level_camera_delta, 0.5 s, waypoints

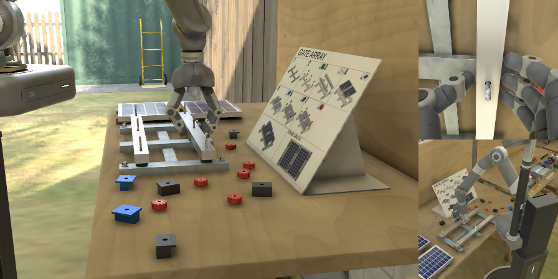R -43 293 1283, 0 100 1, 98 -1 18, 37, tips 0 -31 175, 30 29 177, 0 29 178, -30 29 177. Base. Camera 348, 0 25 97, 100 1 0

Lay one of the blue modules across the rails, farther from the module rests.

R500490500500500500508t500496501i500504500m500504500r500504501 B500500500
